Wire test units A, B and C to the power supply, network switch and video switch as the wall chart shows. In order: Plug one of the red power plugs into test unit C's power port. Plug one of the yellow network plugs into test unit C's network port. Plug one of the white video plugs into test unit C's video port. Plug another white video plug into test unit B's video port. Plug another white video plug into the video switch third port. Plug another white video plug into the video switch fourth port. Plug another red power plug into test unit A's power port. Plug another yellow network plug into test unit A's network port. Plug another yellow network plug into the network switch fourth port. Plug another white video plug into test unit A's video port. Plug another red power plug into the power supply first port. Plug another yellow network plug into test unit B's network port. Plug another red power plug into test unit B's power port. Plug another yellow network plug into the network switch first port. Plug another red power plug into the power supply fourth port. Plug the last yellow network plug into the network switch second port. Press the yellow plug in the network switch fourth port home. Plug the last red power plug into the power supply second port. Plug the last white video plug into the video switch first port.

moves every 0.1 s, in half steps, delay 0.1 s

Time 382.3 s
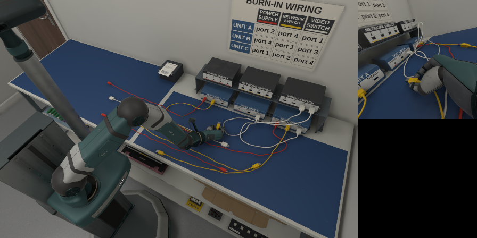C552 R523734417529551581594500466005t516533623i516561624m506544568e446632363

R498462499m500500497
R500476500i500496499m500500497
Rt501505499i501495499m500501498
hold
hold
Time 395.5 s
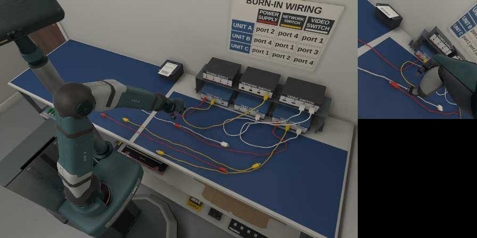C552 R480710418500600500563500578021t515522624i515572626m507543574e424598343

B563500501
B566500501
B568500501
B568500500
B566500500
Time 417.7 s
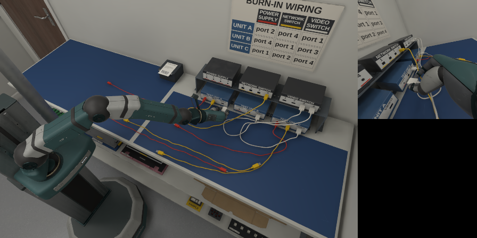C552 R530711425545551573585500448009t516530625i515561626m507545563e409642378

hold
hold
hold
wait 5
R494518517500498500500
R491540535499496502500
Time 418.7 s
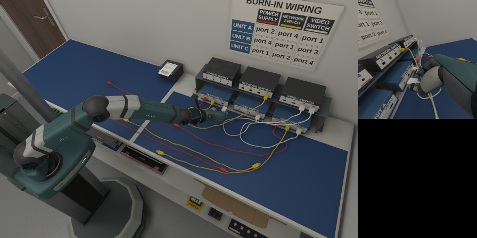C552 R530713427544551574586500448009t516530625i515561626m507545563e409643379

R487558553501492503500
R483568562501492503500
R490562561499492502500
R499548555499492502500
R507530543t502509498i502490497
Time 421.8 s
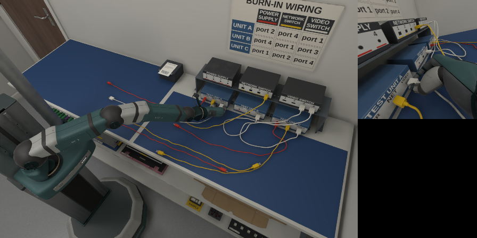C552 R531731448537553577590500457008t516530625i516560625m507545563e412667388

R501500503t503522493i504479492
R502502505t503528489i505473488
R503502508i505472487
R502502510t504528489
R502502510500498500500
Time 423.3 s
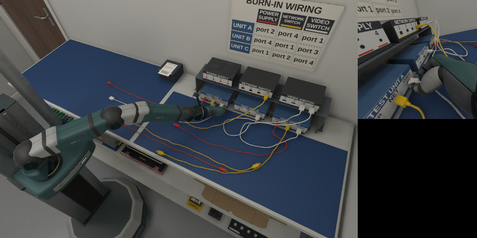C552 R531731449536553577591500458007t515531624i516561625m507545563e412668388

R499502522
R498502523t503527489
R497504521498498499500
hold
R499500513
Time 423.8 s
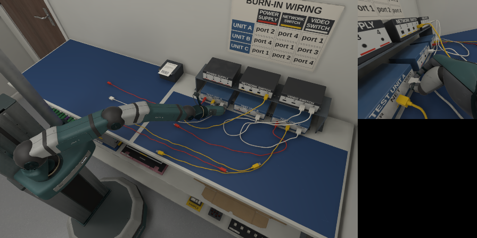C552 R531731451536553577591500458007t515532624i516561626m507545563e412669389

R500500511
hold
hold
R497500507t501514496i502485495
R497500503502500501500t500501500i500499500
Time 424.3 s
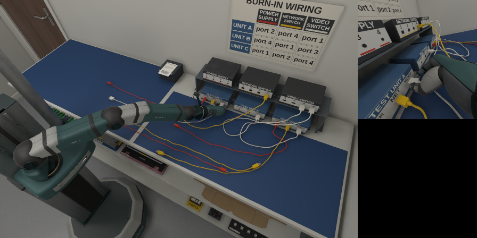C552 R531731450536553577591499458007t515532624i516561626m507545563e412669389

Rt500498500i500502500
Rt500496500i500504500
R499498502t500495500i500505500m500500502
R497492497i500504499m500501504
R492474488500500500500t500498500m500499504
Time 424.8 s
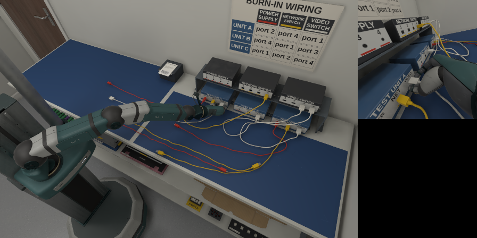C552 R531730450536553577591500458015t515526624i515568626m507545565e412667389

R487460476500502500500i500501500m500498507
R477450463500504500500
R472448456500504500500i500499500m499501504
R474454462m499500502
R480464471500502500500m500500502
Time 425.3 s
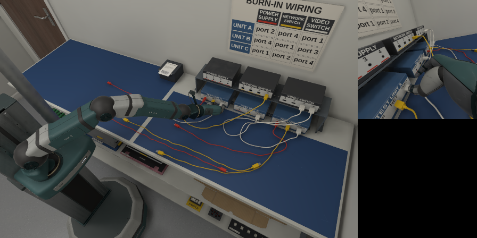C552 R525718441539552576589499455016t515526624i515568625m506544572e409647385

R490482484m500500502
R497494497m500500502
R500500500499500502500
hold
hold
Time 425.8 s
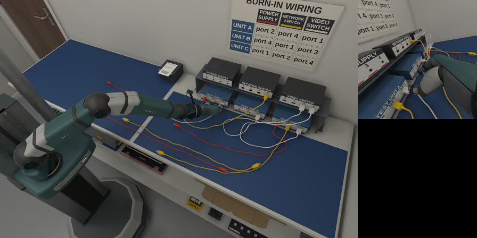C552 R524715439539553576589500454015t515526624i515568625m506543574e408643384

R467496500479488497500
R428490498456476495500
R399482496439464494500
R380482498428454494500
R370486500424446494500
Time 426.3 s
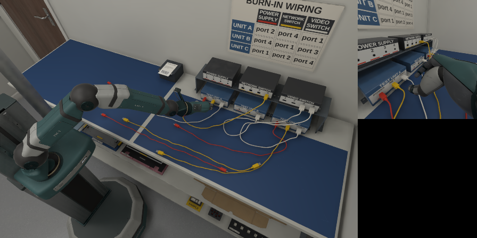C552 R507714437527575560596484477015t515526624i515568625m506543574e401631383

R368486501426440493500
R367488503428436494500
R367490503431434493500
R367490503433430492500
R371492503440430492500
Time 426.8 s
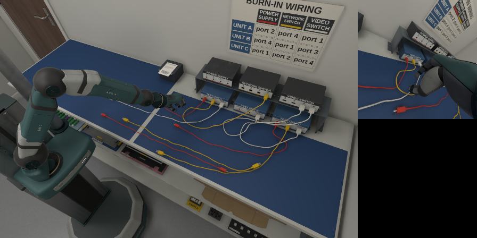C552 R468711434516599505584484553015t515526624i515568625m506543574e378607380

R392494501450440495500
R419496500462452496500
R454498503478472499500
R483500503
hold
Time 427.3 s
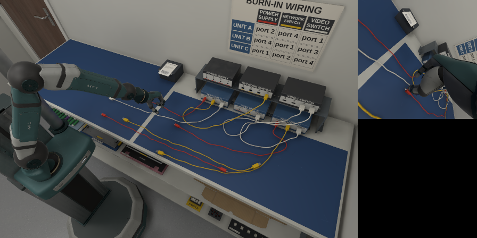C552 R450710433522596484559500581015t515526624i515568625m506543574e369601378

hold
hold
hold
R499500502
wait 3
B504500500
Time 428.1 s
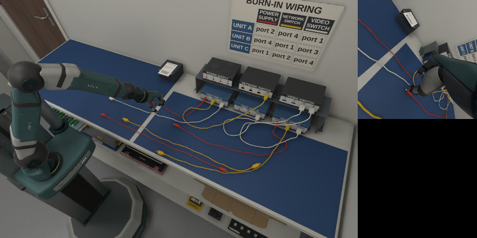C552 R450710434521596484559500581015t515526624i515568625m506543574e369602379

B515500500
B530500500
B544500500
B552500501
B553500501
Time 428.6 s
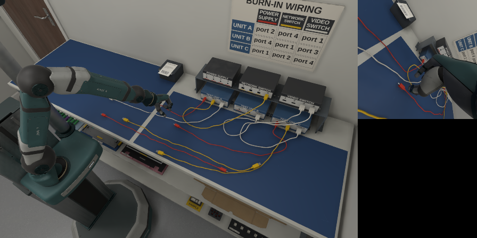C552 R463710426522596484559500581015t515526624i515568625m506543574e379602373

B549500501
B540500500
B527500500
B512500500
hold
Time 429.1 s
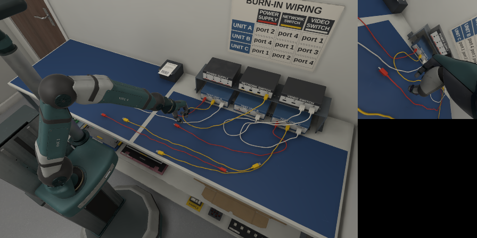C552 R481711416521596484559500581015t515526624i515568625m506543574e400602361

hold
hold
hold
R482518510503502503500
R468536518506504507500
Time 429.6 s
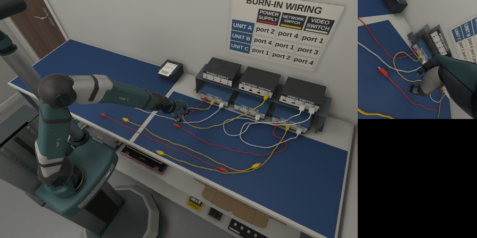C552 R481711416521596484559500581015t515526624i515568625m506543574e400602361

R465542519506504507500
R468536516506504507500
R480522511
hold
hold
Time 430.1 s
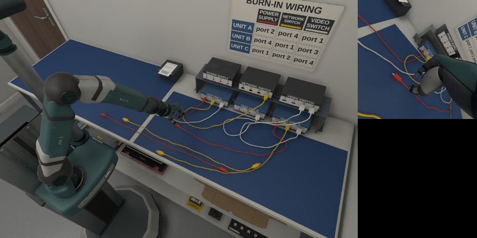C552 R473720420516598488561500579015t515526624i515568625m506543574e402604364

hold
R487516518500496500500
R476534533500490500500
R481554527
R493566510
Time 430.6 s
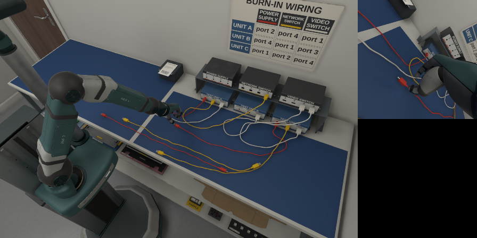C552 R470725424516598488558500581015t515526624i515568625m506543574e403605367

R497558501
R498538499
R498518499
hold
hold
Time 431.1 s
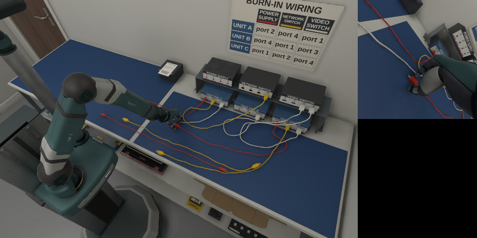C552 R470735425516598488558500582015t515526624i515568625m506543574e408611373

Rt500504500i500496500
hold
Rt500505500
R498504499t500505500i500495500
Ri500495500
Rt501505500i501494500
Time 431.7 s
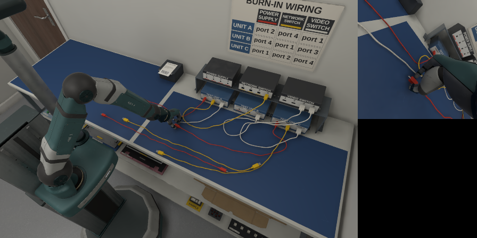C552 R470735425517598489558500582010t515530624i515566626m506543574e408611373

Rt500504500i501493500
Rt500504500i501492499
Rt500504500i501490499
Rt500505500i501489499
Rt500503500
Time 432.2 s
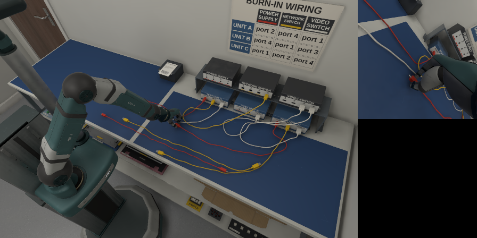C552 R470735426517598489558499582002t515536625i515562627m506543574e408611373

Rt500503499i501492498
Ri502491497m500500497
Rt501504498
Ri501492497m500500497
Rm500500497
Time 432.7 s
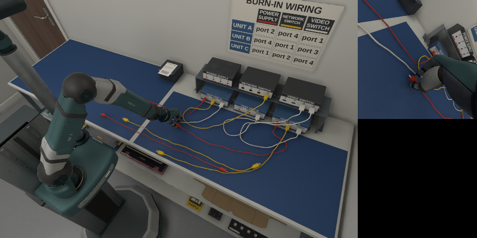C552 R470735425517598489558499582001t515536624i515561627m506544572e408611373

R498504495503512508500
R501502492513532519500
R504502491527552528500
R505502489537568530500
R505502489546574530500
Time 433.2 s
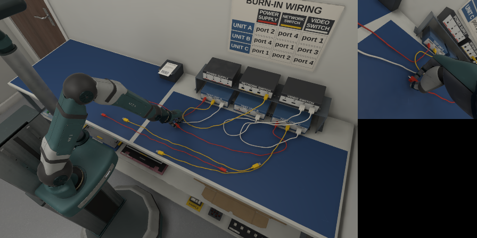C552 R470735425501600501579499561001t515535624i516559626m506544569e409611372

R503502488552574526500
R501504487560570518500
R500506487566564510500
R504510491573556503500
R510514498581548495500
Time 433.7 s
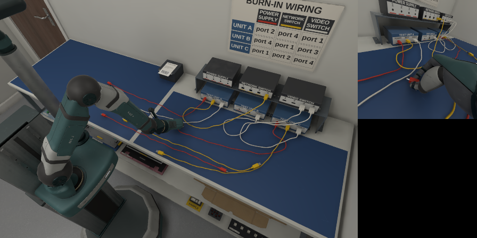C552 R470735424501583556600499500001t515535624i516559626m506544569e412613371

R511512500570534492500
R511510500545518494500
R508508501524508496500
hold
hold
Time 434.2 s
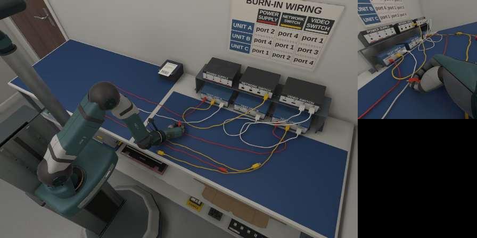C552 R473736426520550585597500477002t516535624i516558626m506544569e421626377

R502502501500500500500
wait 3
Rt500510497i501492498
Rt500516495i502487496m500500498
Rt501520493i503483494m500500497
R502496501m500500497
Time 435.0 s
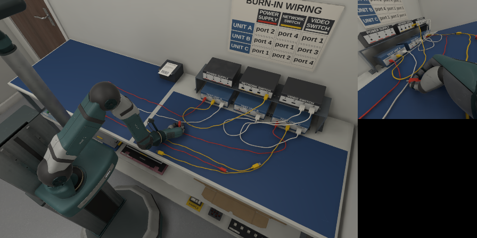C552 R473736426520549585597501477001t516535624i516558626m506544569e422626377

R502466501i503483493m500500497
R504430502500500500500t501516495i502485495m500500497
R520402505500504509500t501510497i502490497
R544392514501508518500t501509497i501492497m500501498
R575402523504514530500t501511496i502489496
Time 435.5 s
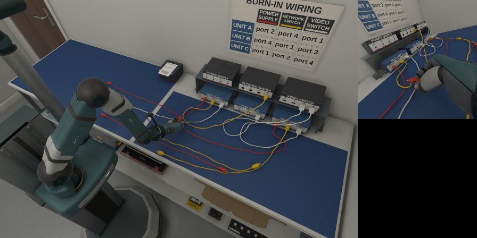C552 R477720427520550584597505475000t515536624i516559626m506544564e411611369

R601416528503522541500t501513496i502487496
R613420532503524546500t501514495i502486495
R608426529502526543500t502516495i503484495
R589440521501522536500t502517494i503482494
R567456513500516524500t502518493i503482493
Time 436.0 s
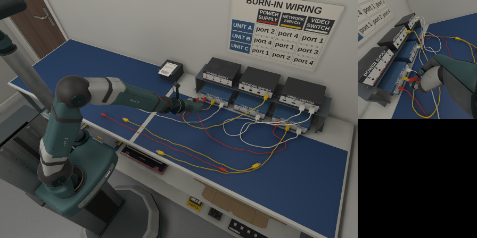C552 R501699435517553583583538459001t515536624i516559626m506545563e409608365

R535476505500510513500i503481493
R512492499
Rt502515495i503484494
Rt501509497i500489496m500500499
Rt501508498i499491497
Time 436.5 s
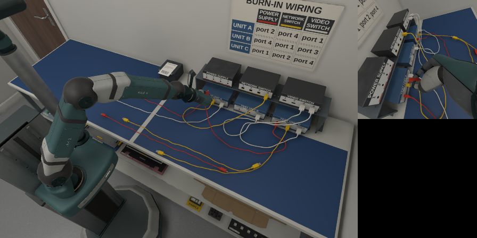C552 R510693437518555582574547452000t515536624i517559626m506545563e412610366

Ri500491497
hold
R501500498t501510497
hold
hold
hold
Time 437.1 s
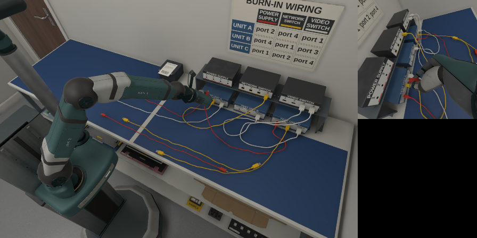C552 R510693437518555582574547452001t515536624i516559626m506545562e412610366

B496500500
B485500501
B469500501
B456500502
B448500502
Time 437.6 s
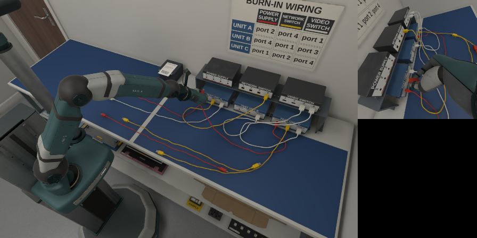C552 R502694442518555582574547453001t515536624i516559626m506545562e406610369

B447500502
B452500502
B462500502
B475500501
hold
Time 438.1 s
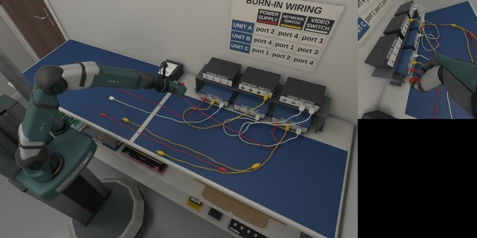C552 R478693456517555582575547453001t515536624i516559626m506545562e381610384

hold
hold
hold
hold
hold
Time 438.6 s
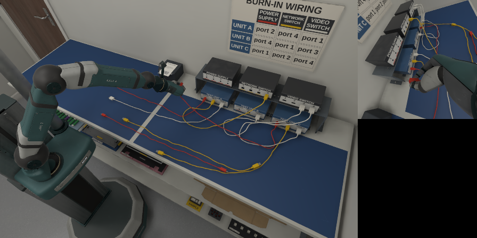C552 R479693456517555582575547453001t515536624i516559626m506545562e381610384

hold
hold
hold
hold
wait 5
R528504506500502500500
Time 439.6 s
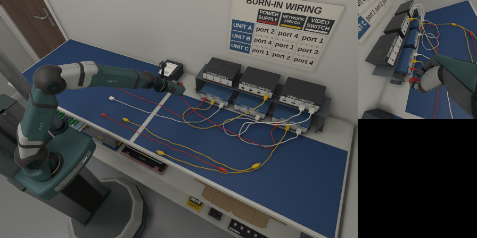C552 R479693456517555582575547453001t515536624i516559626m506545562e381610384

R560508514500504500500
R587514522501506503500t502511496
R600514526501506503500t503513496i502489497
R595514528502504501500t502514495i502487495
R579516529t502515495i503485495
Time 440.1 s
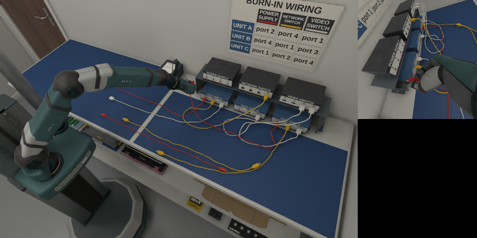C552 R496696460519555581572548450001t516536624i516559626m506545562e392623389

R555514529t502516494i503483494
R531512527t502518493i503482493
R514506517i502481493
hold
Rt500512496i502487496
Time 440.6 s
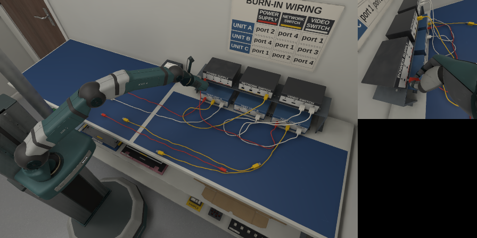C552 R509700468519555581572549450000t517537624i515559626m506545562e402640394

Rt500508498i502491497
hold
hold
R500498500
hold
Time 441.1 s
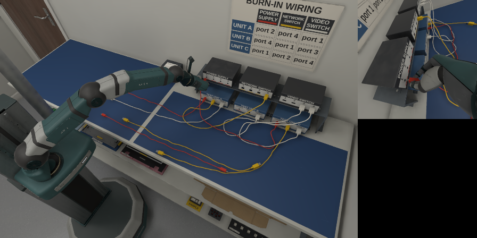C552 R509700468520554582572549450001t516536625i516559626m506545562e401640394

hold
R499500502500498496500
R500500504501496494500
R500500504502498496500
R500500504
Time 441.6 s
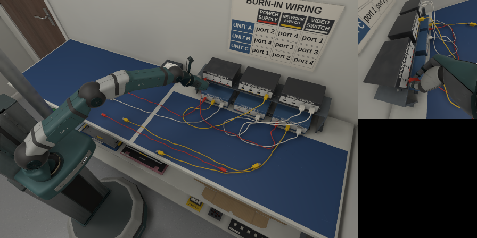C552 R509699468520554582574547451001t516536625i516559626m506545562e401640394

R500500504
R503500503
R503498503
R503498503
hold
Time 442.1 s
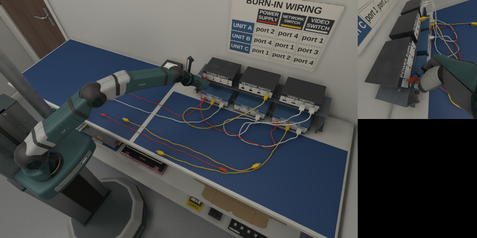C552 R510699470520553582574547452001t516536625i516559626m506545562e402641395

R501500503t501511496i501489497
Rt502513495i502487496
Rt502514495i502485495
Rt502515495i503483494
Rt502516494i503481493
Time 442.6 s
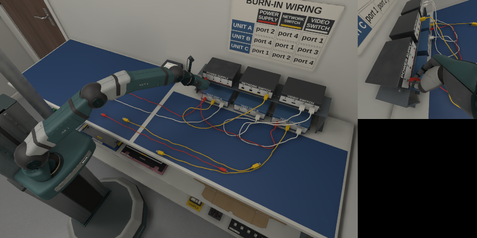C552 R510699470520553582574547452000t516537624i516560626m506545562e402642395

Rt503520492i504477491m500500501
R500498504t504526488i505471487
R501496507t504527487i505470486
R500496511500498500500
R499498513
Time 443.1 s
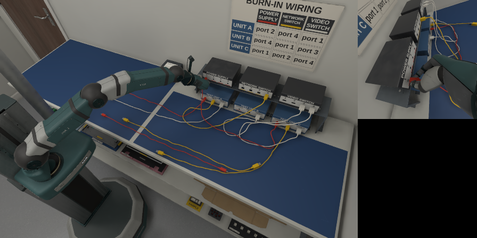C552 R510699470520553582574547452000t515538623i515560626m506545563e402643395

R499498513501498498500t504526488
R500496513
R501498516
R500498520
R499498522
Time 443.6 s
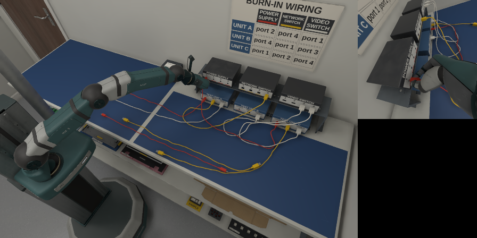C552 R511699471520553582574547452000t515539623i515560626m506545563e402644396

R499498522500498500500
R496500523t504525489i506468485
R496498523501498498500
R498498519
R498498510
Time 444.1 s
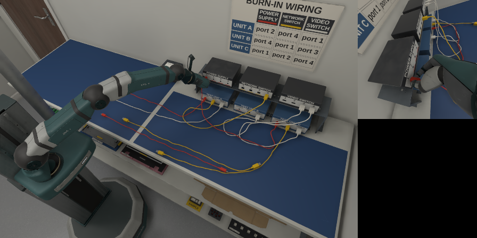C552 R511699472519554582574547452000t515539623i515561626m506545563e403645396

R498498510
R498498510
R499498508
hold
Rt502519492i505475490
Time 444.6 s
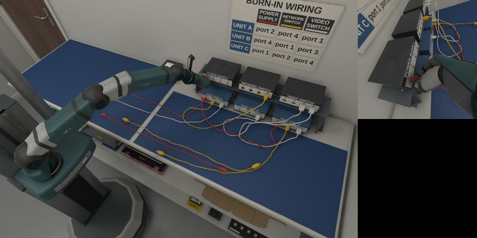C552 R511699472519554582574547452000t515539623i516560626m506545563e403645396

R499498506501500498500t500507498i501491498
R499498502t500499500i500501500
R499500502500500500500t500497500i500503500
R499500502t501495500i500504499
R497498501t501492500i500504499m500498503
R496490498i500502499m500499504
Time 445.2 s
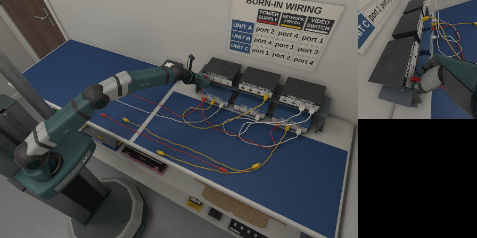C552 R511699472519553582574547452004t515536624i515564627m506545563e403645396

R492476488500502500500t500496500i500499499m500499508
R485462476t499499501
R478448461500504500500i500496500m500500503
R472444454500504500500i500498500m500500502
R475454458m500500502
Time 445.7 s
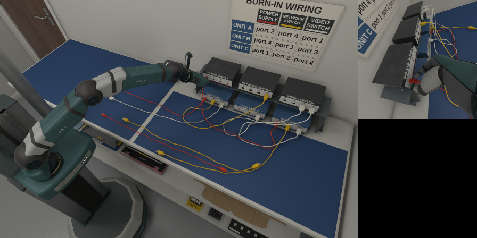C552 R508691467521553582574547451010t515530624i515565625m507543571e399634393

R482466468499502502500
R490482482499502502500m500500502
Rm500501502
hold
hold
